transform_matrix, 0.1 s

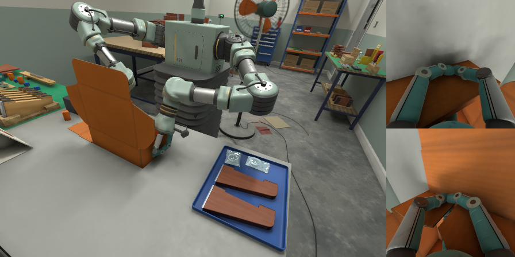R 517 -121 12, 55 3 -83, -73 50 -46, 4, tips 0 -13 147, 4 -4 142, -10 -3 145. L 524 132 27, 45 -7 -89, 78 51 35, 6, tips 0 13 143, 6 4 138, -12 -4 143. Base. Camera 917 474 476, -75 -37 -55, -48 87 8
right matrix: -0.403 -0.732 0.550 0.517 -0.866 0.500 0.031 -0.121 -0.297 -0.463 -0.835 0.012; gripper: 0.004; thumb: 0.000 -0.013 0.147; index: 0.004 -0.004 0.142; middle: -0.010 -0.003 0.145
left matrix: -0.433 0.784 0.445 0.524 0.857 0.511 -0.067 0.132 -0.281 0.353 -0.893 0.027; gripper: 0.006; thumb: 0.000 0.013 0.143; index: 0.006 0.004 0.138; middle: -0.012 -0.004 0.143
base: 0.000 0.000 0.000

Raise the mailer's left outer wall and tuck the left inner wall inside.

right matrix: -0.396 -0.730 0.558 0.518 -0.867 0.497 0.034 -0.124 -0.302 -0.470 -0.829 -0.007; gripper: 0.000; thumb: 0.000 0.001 0.140; index: -0.009 -0.005 0.136; middle: 0.011 -0.007 0.135
left matrix: -0.411 0.770 0.488 0.523 0.863 0.501 -0.064 0.129 -0.293 0.395 -0.871 0.008; thumb: 0.000 -0.004 0.133; index: -0.011 0.006 0.128; middle: 0.014 0.009 0.124
